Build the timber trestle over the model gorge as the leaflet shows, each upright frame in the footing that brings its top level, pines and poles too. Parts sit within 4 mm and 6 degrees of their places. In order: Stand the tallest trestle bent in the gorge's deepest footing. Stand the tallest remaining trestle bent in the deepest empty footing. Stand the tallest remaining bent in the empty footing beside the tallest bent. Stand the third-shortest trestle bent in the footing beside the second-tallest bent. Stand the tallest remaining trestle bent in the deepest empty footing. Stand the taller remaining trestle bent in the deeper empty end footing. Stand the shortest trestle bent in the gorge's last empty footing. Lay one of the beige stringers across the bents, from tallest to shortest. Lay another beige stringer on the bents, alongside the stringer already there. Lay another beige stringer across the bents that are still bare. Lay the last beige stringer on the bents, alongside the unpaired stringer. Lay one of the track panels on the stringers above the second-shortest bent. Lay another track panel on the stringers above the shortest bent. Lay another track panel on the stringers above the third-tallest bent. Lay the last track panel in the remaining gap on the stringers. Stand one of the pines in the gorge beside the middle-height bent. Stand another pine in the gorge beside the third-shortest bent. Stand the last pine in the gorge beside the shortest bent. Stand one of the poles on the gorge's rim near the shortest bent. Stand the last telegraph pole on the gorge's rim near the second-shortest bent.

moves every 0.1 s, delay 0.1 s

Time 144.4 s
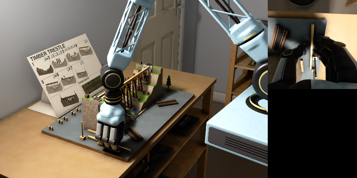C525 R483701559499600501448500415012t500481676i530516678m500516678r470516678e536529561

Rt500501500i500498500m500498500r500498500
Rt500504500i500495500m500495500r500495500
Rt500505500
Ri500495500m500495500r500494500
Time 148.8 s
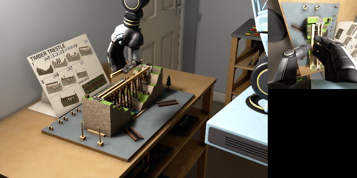C525 R491637595481597514423476559004t500485676i530512678m500512678r470511678e587499546

R503501514502519502500
R502502513503518502500
R502502512503517501500
R502501508502511501500
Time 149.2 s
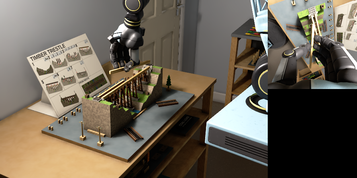C525 R493637601483596522443472577004t500485676i530512678m500512678r470511678e586499545

hold
hold
hold
R500501505501508500500
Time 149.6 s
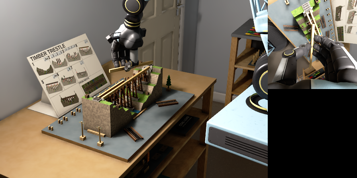C525 R494637603484596525451471582004t500485676i530512678m500512678r470511678e585500545

R502502511502516501500
R502503513502518501500
R503504513502518501500
R503504513503519500500
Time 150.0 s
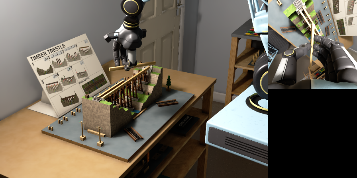C525 R494638607488595529467469589004t500485676i530512678m500512678r470511678e582500544

R502503513503519500500
R501503513503519500500t500507497i500496498r500498499
R502504513503519500500
R502504513503518500500
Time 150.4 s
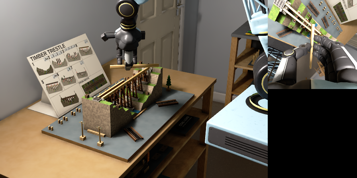C525 R495640613497594534494466594004t500485676i530512678m500512678r470512678e575503544

R502504513503518500500
R502504514503519499500
R501504514503519499500
R501504513503518499500
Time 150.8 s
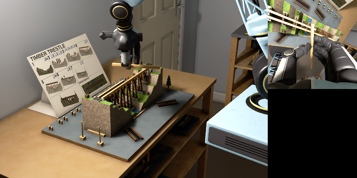C525 R496642619508593537520462590004t500485675i530512678m500512678r470512678e567506544

R502504513503518499500
R502504514503519499500
R502505514503519499500
R502504514503518498500
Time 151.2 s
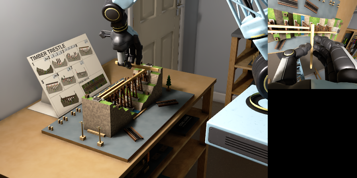C525 R497643625519591537544459580004t500485675i530512678m500512678r470512678e558510545

R501504515502518498500
R501504516502519498500
R502505516502519498500
R502505515502518498500
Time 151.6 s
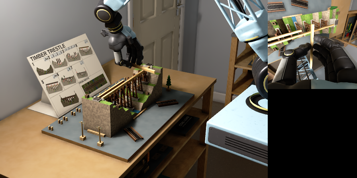C525 R498645631532589532563455563004t500485675i530512678m500512678r470512678e548516548

R502504515502518498500
R502504516501518498500
R502505517501519498500
R502505517501519497500
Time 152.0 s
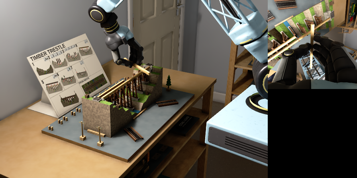C525 R499647637542588524577452542004t500485675i530512678m500512678r470512678e539524552

R502505517501518497500
R502505517501518498500i500497499r500496499
R504505518500519498500
R503505518500519497500
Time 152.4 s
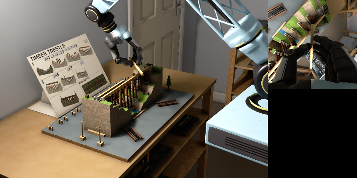C525 R500649644550586512584448518004t500485675i530512678m500512678r470512678e531533560

R503506519500519497500
R503506519500518497500
R504506520500518498500
R504507520499519498500
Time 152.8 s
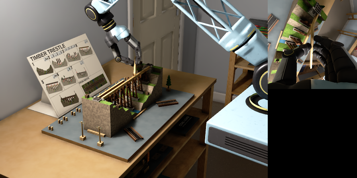C525 R501651652555583497583445494004t500485675i530512678m500512678r470512678e525544570

R504507520499519498500
R504510520499519497500e499527534
R504512518499518498500
R503516514499515498500
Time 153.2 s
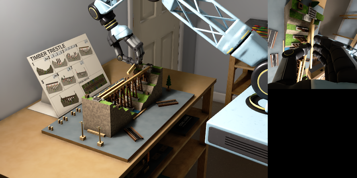C525 R503655660555581480576442472004t500485675i530512678m500512678r470512678e522555584

R502517508499511499500
R501511503499506500500
R501503501500502500500
hold
